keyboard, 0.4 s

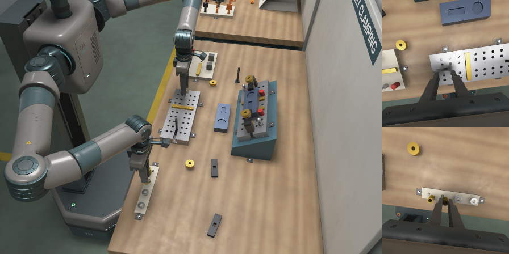R -158 1032 736, 0 100 0, -18 0 -98, 17. L -20 1008 1213, 1 100 0, -18 0 -98, 38. Base. Camera 1936, 1 72 69, 100 -1 0

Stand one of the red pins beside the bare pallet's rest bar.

R> d15 r35 w39 x17 L> d8 r4 w93
